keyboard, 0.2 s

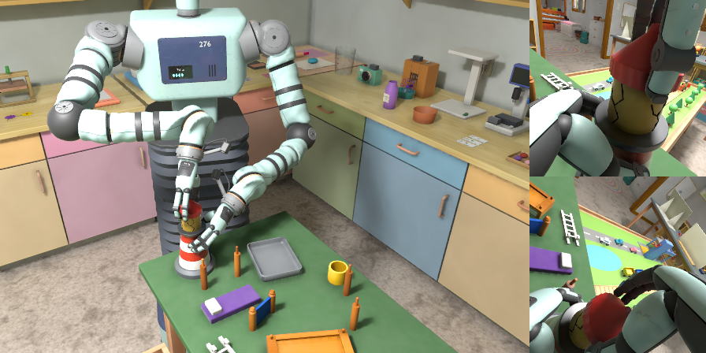R -174 592 885, 0 100 0, -25 0 -97, 62, tips 13 2 104, 18 77 105, 3 76 105. L -171 680 885, -81 57 -11, -13 0 99, 56, tips 13 -4 104, 18 -72 105, 4 -74 105. Base. Camera 1512, 0 49 87, 100 -1 0

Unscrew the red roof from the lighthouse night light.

R> d1 x8 thumb 0 5 0 index 0 -6 0 middle 0 -5 0 L> x16 thumb 1 -16 -5 index 0 11 -2 middle 0 6 -1
